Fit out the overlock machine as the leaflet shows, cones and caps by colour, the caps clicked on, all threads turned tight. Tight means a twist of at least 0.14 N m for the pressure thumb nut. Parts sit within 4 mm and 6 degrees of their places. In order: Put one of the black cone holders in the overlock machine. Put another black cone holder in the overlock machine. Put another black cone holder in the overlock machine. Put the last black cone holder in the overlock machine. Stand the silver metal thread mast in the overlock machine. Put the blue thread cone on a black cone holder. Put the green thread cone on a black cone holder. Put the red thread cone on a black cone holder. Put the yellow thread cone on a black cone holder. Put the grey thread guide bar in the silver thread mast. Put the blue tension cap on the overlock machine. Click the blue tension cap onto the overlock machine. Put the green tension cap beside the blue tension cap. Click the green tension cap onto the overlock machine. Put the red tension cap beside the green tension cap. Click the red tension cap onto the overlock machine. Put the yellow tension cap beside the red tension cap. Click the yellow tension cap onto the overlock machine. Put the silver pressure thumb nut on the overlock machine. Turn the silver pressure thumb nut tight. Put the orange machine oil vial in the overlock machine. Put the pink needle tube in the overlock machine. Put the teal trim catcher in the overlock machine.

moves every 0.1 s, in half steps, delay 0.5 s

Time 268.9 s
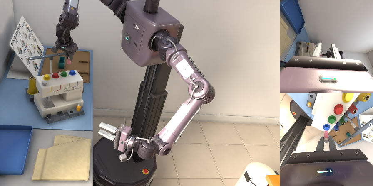C537 R439735609514594531408500540015e438633652 L495726471409500541500400500032e595673493

R513530470500470500500
R515534464500466500500
R516536461498464501500
R517540461498464501500
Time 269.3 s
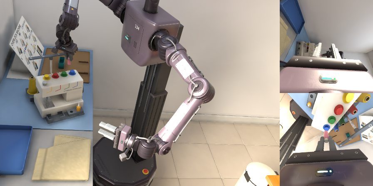C537 R439736608513594532407500537015e438633652 L494725472409500541500400501032e595673492

R517542461498464500500
R517548461500462500500
R515558462500464500500
R513578470498472500500
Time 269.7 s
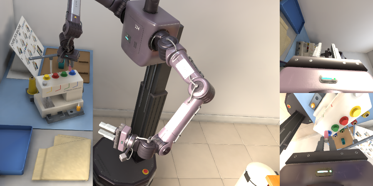C537 R442743601505594534401500515015e438636641 L494726471409500541500400500032e595673492

R509594478498478500500
R506602485498484501500e504590458
R505604489498488501500e498604475
R506604493498490500500e505600479
